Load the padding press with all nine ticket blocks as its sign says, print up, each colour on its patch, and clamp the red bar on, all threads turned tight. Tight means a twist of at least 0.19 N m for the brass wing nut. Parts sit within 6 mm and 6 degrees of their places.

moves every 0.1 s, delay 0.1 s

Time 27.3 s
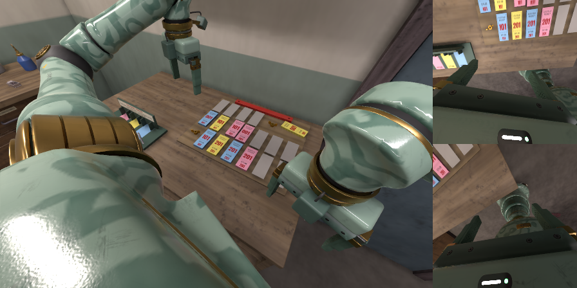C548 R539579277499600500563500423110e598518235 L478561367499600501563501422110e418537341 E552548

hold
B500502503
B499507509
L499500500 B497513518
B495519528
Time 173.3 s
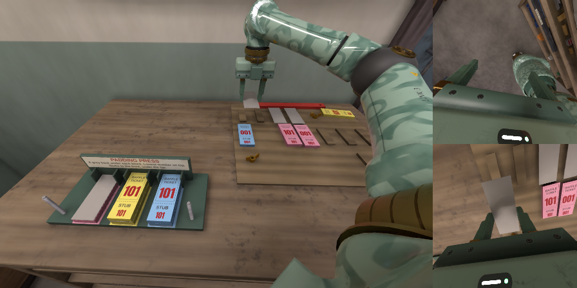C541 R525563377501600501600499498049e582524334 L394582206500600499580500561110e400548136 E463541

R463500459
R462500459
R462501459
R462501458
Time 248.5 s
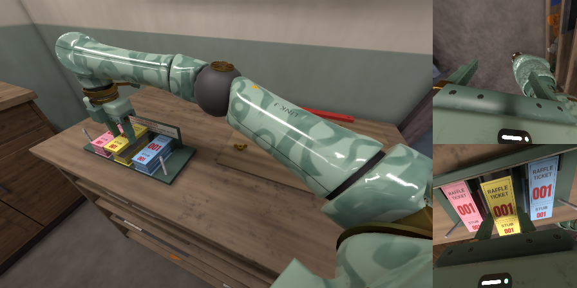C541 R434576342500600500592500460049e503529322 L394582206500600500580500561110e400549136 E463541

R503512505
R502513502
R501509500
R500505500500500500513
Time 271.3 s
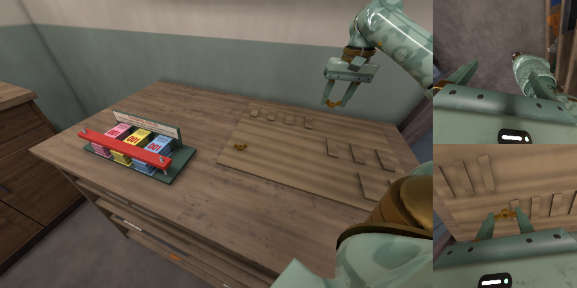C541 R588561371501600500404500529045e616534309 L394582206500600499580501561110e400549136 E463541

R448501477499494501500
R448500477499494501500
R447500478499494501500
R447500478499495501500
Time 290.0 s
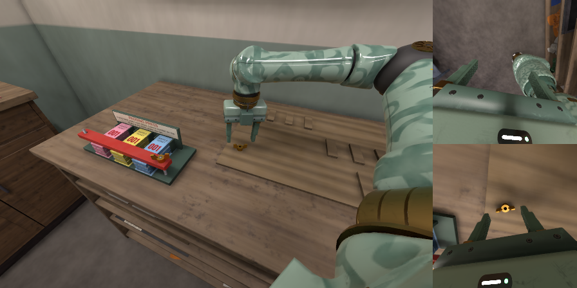C541 R520584351500600500600500504062e589523331 L394582206500600500580500561110e400549137 E463541

R500518500
R500512499
R500506499
hold
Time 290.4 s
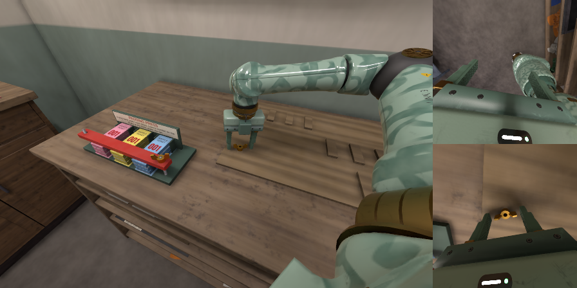C541 R520590350500600500600500503062e589525331 L394582206500600500580500561110e400549137 E463541

hold
R501499500500501500460
R501499500500501500460
R500499500500500500460
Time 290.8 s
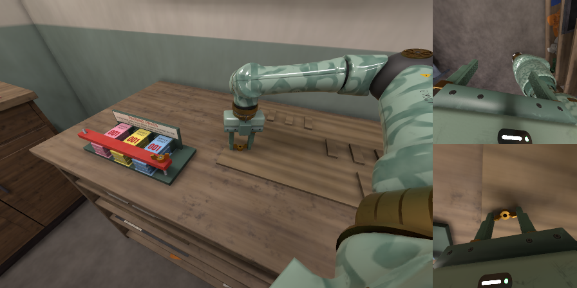C541 R520590351500600500600500502045e589525331 L394582206500600500580500561110e400549137 E463541

R500499500500500500490
R500497499500500500490
R500486499500500500490
R499473500
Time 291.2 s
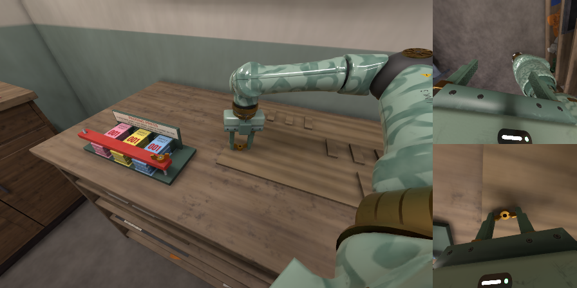C541 R520588350500600500600500503045e589525331 L394582206500600500580500561110e400549137 E463541

R495461499
R490456497500499500500
R489468497500492500500
R491484498499485500500
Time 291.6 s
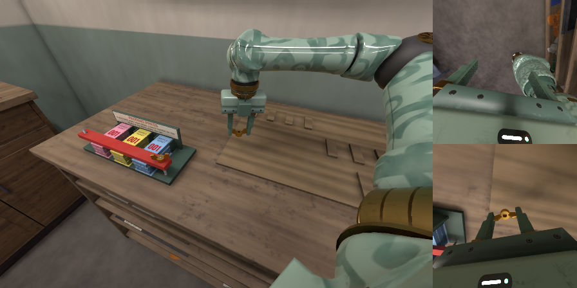C541 R516572350500600501600500508045e587518331 L394582206500600500580500561110e400549137 E463541

R492492499499483500500
R492494498500482500500
R491494497500482500500
R491495497500482500500
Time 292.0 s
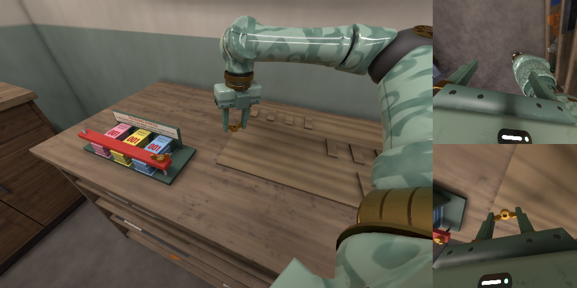C541 R513569349500600500594500534045e583517332 L394582206500600500580500561110e400549137 E463541

R490496498500483500500e492495502
R490496498500483500500
R491496498500486500500
R494498498500491500500
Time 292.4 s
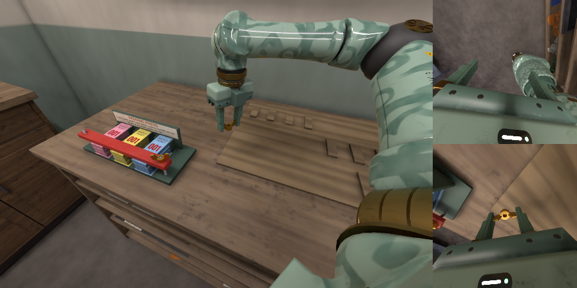C541 R508567348500600500583500556045e579515333 L394582206500600500580500561110e400549137 E463541

R497499499500495500500
hold
hold
hold
B501501500
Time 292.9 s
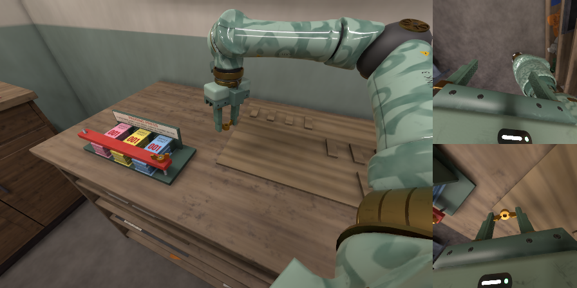C541 R507567348500600500580500560045e578515333 L394582206500600500580500561110e400549137 E463541

B504502500
B508504500
B512506500
B515509500
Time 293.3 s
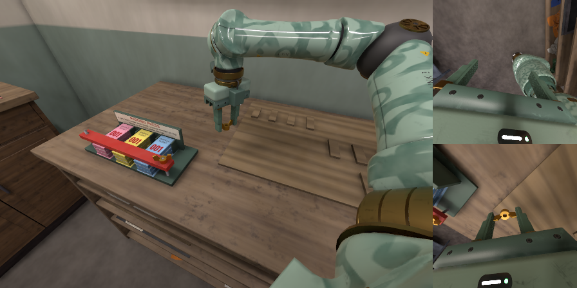C541 R507567348500600500580500560045e578515333 L394582206500600500580500561110e400549137 E463541

B518510500
B521512500
R500500500 B523513500
B525514500
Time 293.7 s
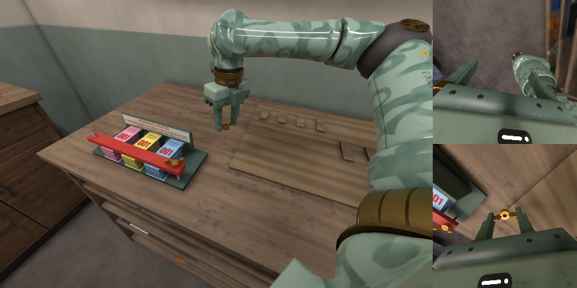C541 R507567348500600500580500560045e578515333 L394582206500600500580500561110e400549137 E463541

B526514500
B526514500
B525514500
B524513500
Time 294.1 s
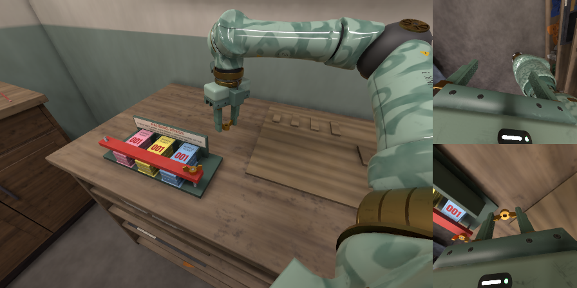C541 R508567348500600500580500560045e579515333 L394582206500600500580500561110e400549136 E463541

B522512500
B519511500
B516509500
B513507500
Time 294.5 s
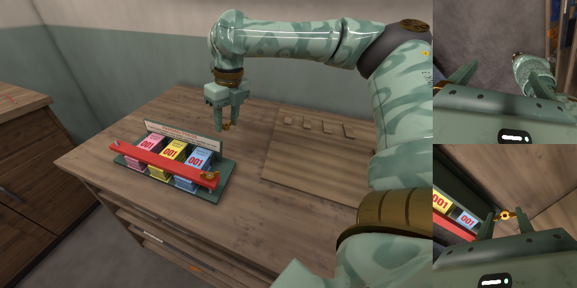C541 R508567348500600500580500560045e579515333 L394582206500600500580500561110e400549137 E463541

B509505500
B505503500
hold
hold
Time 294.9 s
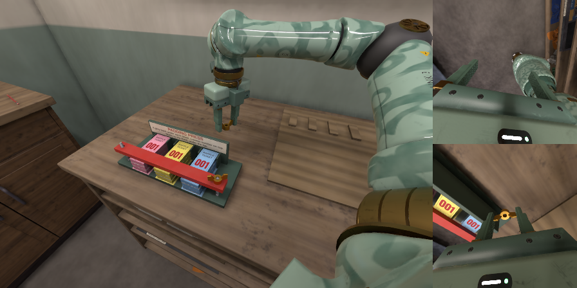C541 R508567348500600500580500560045e579515333 L394582206500600500580500561110e400549137 E463541

hold
hold
R495498498500495500500
R489497497500490500500
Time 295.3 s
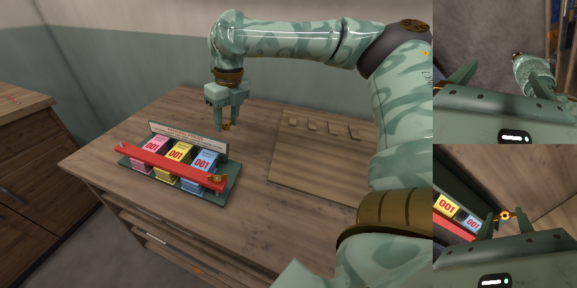C541 R507567347500600500578500562045e578515333 L394582206500600500580500561110e400549137 E463541

R483496496500487500500
R479496495500484500500
R476496495500482500500
R475496494500482500500
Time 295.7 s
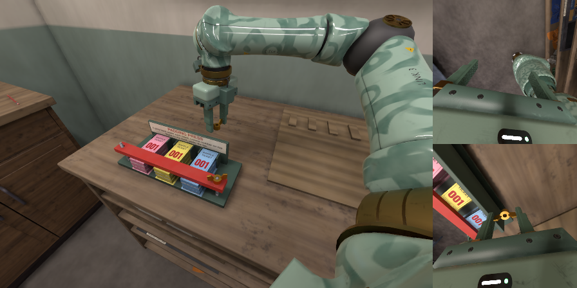C541 R498565345501600500562500579045e569514335 L394582206500600500580500561110e400549137 E463541

R474496494500482501500
R473496494500482501500
R472496494500482500500
R472496493501482500500
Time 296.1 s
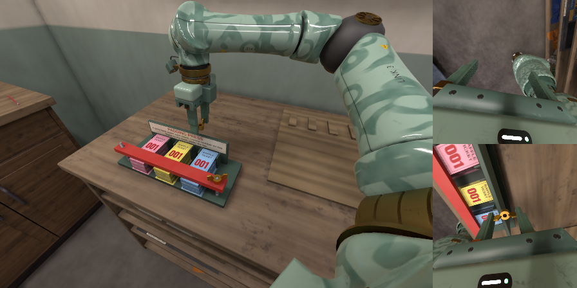C541 R486564343501600500538500593045e558513337 L394582206500600500580501561110e400549137 E463541

R474498493501482501500
R477498495500482501500
R481498496500482500500
R484498496500482500500
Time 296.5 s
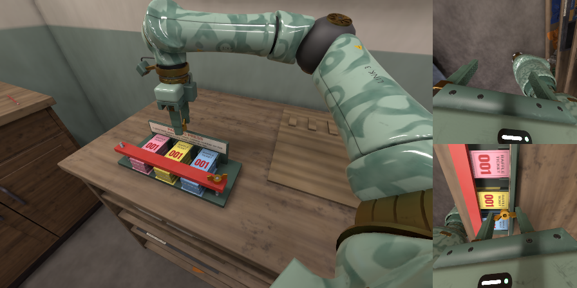C541 R476563340500600500511500599045e548514337 L394582206500600500580501561110e400549137 E463541

R484498496500482500500
R485499496500482500500
R484499496500482500500
R484499496501482500500
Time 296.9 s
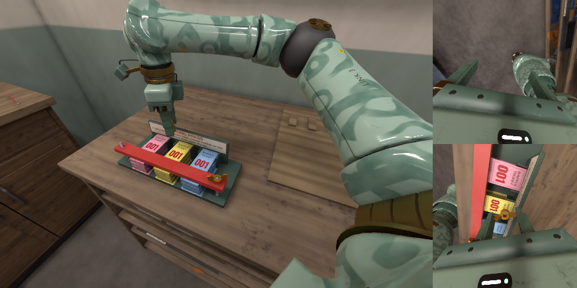C541 R469563339500600500483500599045e541516337 L394582206500600500580500561110e400549137 E463541

R484499496501482501500
R483498496500482501500
R483499496500483500500
R483499496500483500500
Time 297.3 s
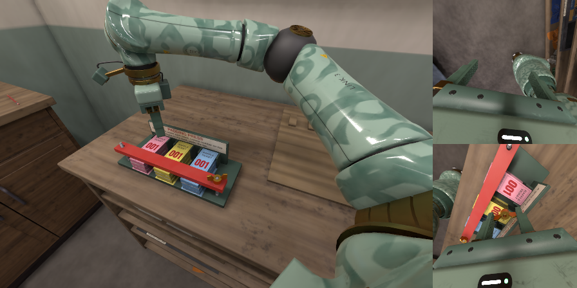C541 R461562337500600500457500590045e533518336 L394582206500600500580500561110e400549137 E463541

R483499496500482500500
R483499495500482500500
R482499496500482500500
R481499496500482500500
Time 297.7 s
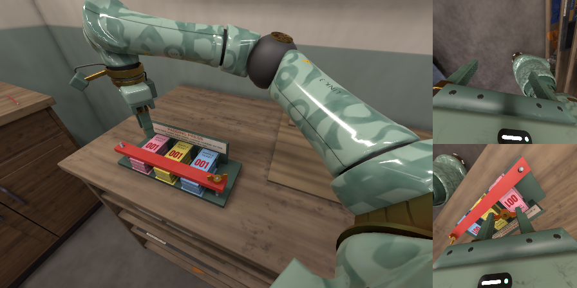C541 R453562335500600500434500575045e525520334 L394582206500600500580500561110e400549137 E463541

R482499495501482500500
R482499495501482501500
R481499495500482501500
R481499495500482500500
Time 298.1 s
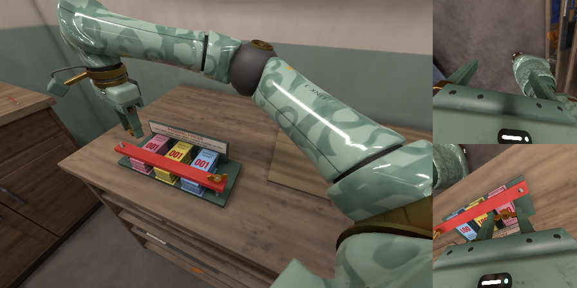C541 R445562333500600500416500554045e516523330 L394582206500600500580500561110e400549137 E463541

R481499496500483500500
R480500496500483500500
R482501495501482500500
R484502496501483500500
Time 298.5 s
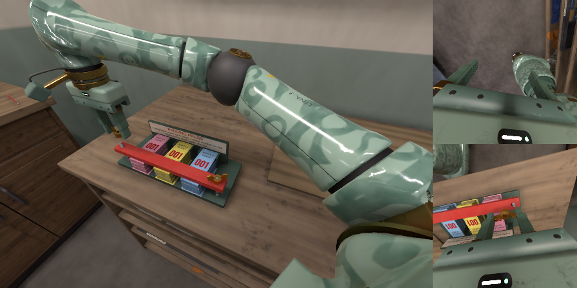C541 R437562331500600500404500529045e506525324 L394582206500600500580500561110e400549137 E463541

R488506497500488501500
R492510498500494501500
R496507499
hold
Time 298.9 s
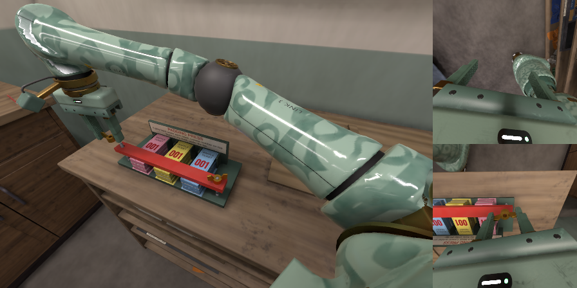C541 R432566330500600500402500518045e503528322 L394582206500600500580500561110e400549137 E463541

hold
hold
R502505507
R504511513500500499500
R504512512
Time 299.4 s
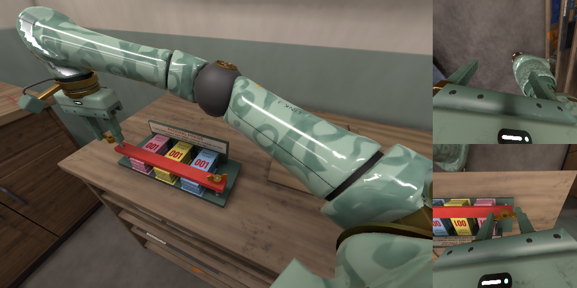C541 R433567332500600500402500518045e503530322 L394582206500600500580500561110e400549137 E463541

R502509507
R501508502501500500500
R501507500
R500507500
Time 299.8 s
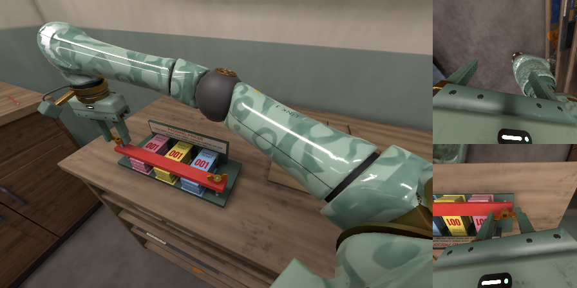C541 R433572335500600501402500518045e503532323 L394582206500600500580500561110e400549137 E463541

R500507499
R500504499
R500503499500503500500
R500503499500522500500
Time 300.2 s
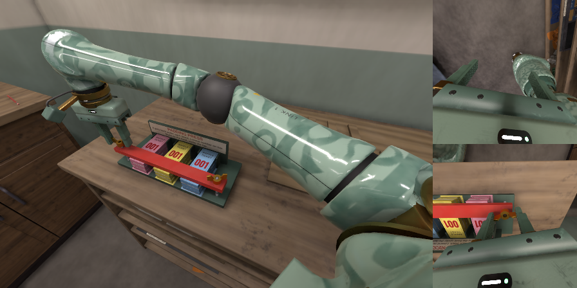C541 R433573335500600501402500519045e503533323 L394582206500600500580500561110e400549137 E463541

R500503499500543500500
R500503499500553501500
R500503499500551501500
R500503499500532500500
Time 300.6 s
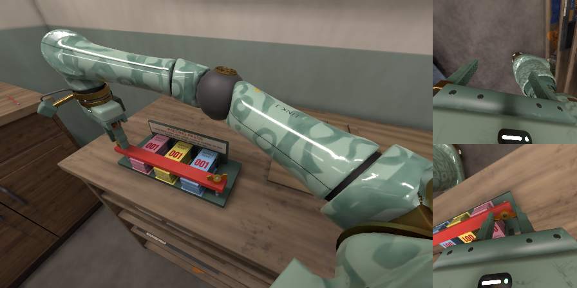C541 R433573335500600500431500572045e504529323 L394582206500600500580500561110e400549137 E463541

R500503499500512500500
hold
hold
R500501499500500500515
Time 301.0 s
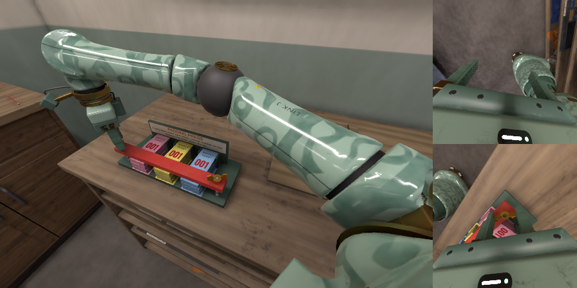C541 R433573335500600500446500584045e504529323 L394582206500600500580500561110e400549137 E463541

R500500499
R501498499
hold
R506496501
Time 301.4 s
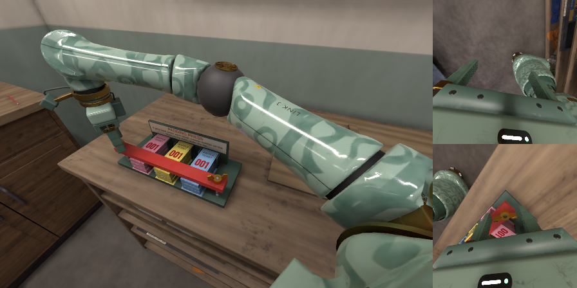C541 R433573335501600500446500584060e504529323 L394582206500600500580500561110e400549137 E463541

R511495503
R517494501
R521495495
R519496488
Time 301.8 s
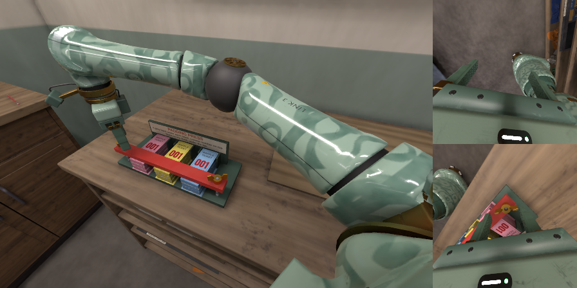C541 R439571335500600501446500584060e511527328 L394582206500600500580500561110e400549137 E463541

R514498482
R507499479
R501500479
R492500481
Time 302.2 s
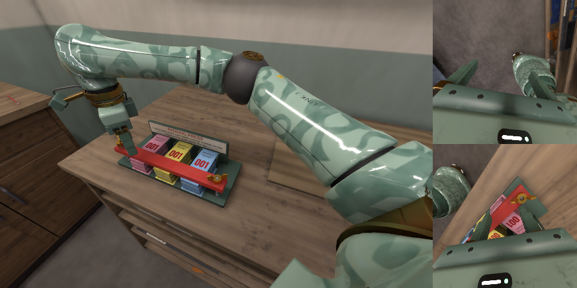C541 R444571328500600501446500584060e515526330 L394582206500600500580500561110e400549137 E463541

R485500483
R480499488
R478499495
R481500505
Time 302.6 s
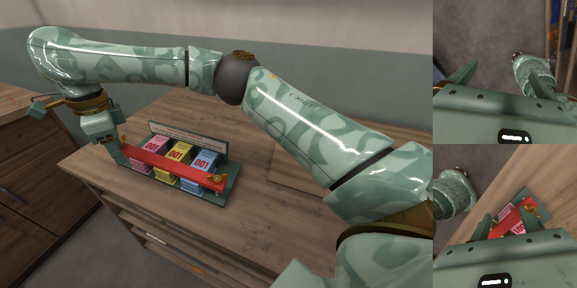C541 R437571322501600500446500584059e507526325 L394582206500600500580500561110e400549137 E463541

R486500513
R494500518
R502500519
R511500519
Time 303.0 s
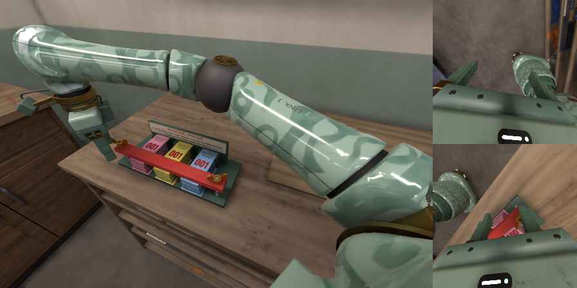C541 R432571327501600500446501584059e504527323 L394582206500600500580500561110e400549137 E463541

R517500516
R522500510
R523500502500500500500
R520499493
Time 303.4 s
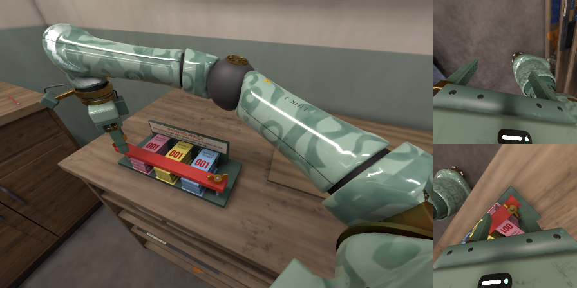C541 R440571333500600500446500584060e512527329 L394582206500600500580500561110e400549137 E463541

R513499485
R504499480
R496499478
R488499481
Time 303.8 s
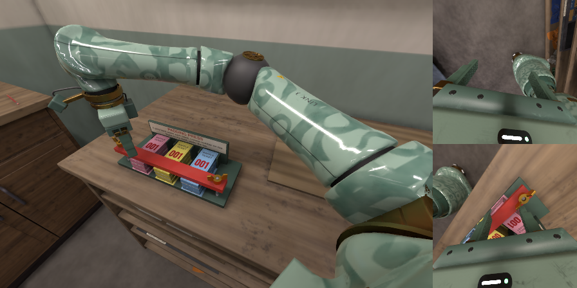C541 R443571327500600500446500584060e515526330 L394582206500600500580500561110e400549136 E463541

R482500486
R478500492
R478500500
R484500510
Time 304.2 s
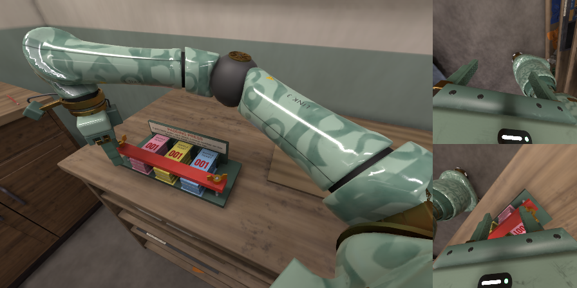C541 R436571322501600500446501584059e506526324 L394582206500600500580500561110e400549137 E463541

R491500516
R500500519
R507500520
R515500518
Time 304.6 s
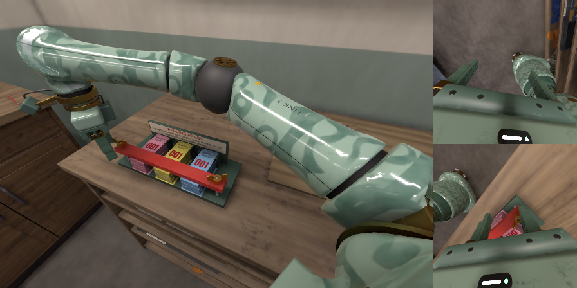C541 R433571329501600499446501584059e505527324 L394582206500600500580500561110e400549137 E463541

R521499513
R523499505
R522499496
R516500488
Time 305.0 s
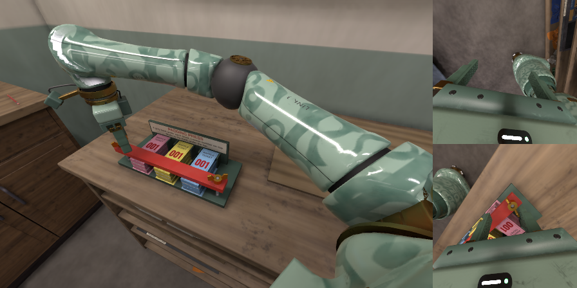C541 R441571332500600500446500584060e514527329 L394582206500600500580500561110e400549136 E463541

R508500482
R499499479
R491499479
R484499483
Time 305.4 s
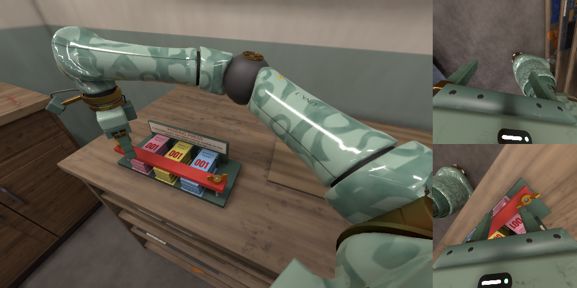C541 R443571325500600500446500584060e514526329 L394582206500600500580500561110e400549136 E463541

R479500489
R478500498
R482500505
R490500505
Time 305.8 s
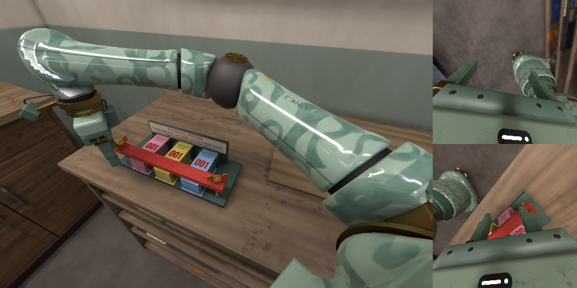C541 R435572322501600500446501584059e505527324 L394582206500600500580500561110e400549137 E463541

hold
hold
hold
R498499509
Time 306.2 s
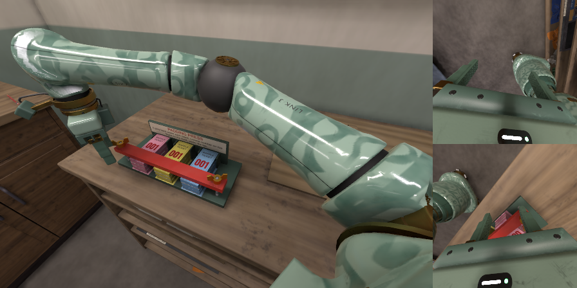C541 R433572323501600500446501584059e504527323 L394582206500600500580500561110e400549137 E463541

R498499518
R505499521
R513499519
R519500514
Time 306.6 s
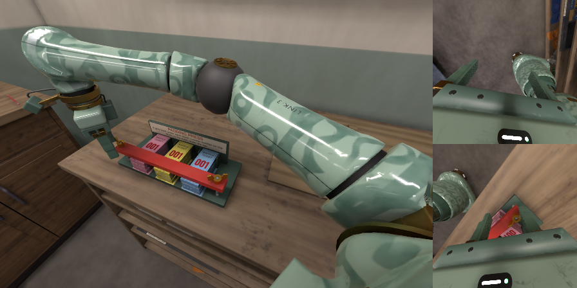C541 R434572330501600499446501584059e506528324 L394582206500600500580500561110e400549137 E463541

R523500508
R523500499
R519499491
R510499484
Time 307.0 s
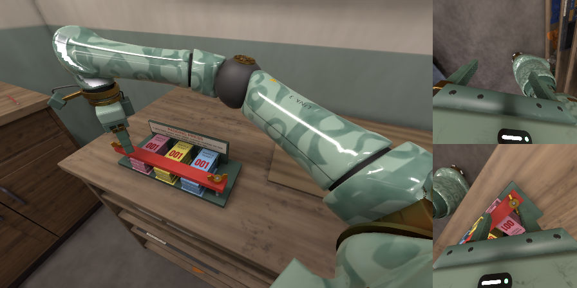C541 R442572332500600500446500584060e515527330 L394582206500600500580500561110e400549136 E463541

R502499480
R494499479
R486500481
R481500487
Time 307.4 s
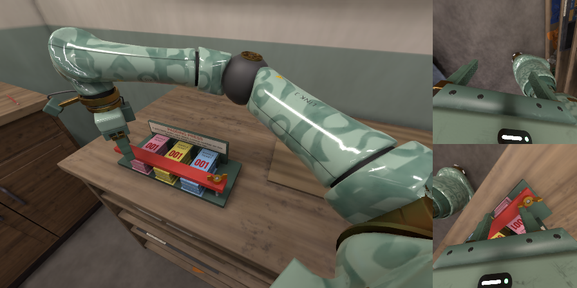C541 R442572324501600500446500584060e512526329 L394582206500600500580500561110e400549137 E463541

R478500494
R480500503
R485500511
R493500517
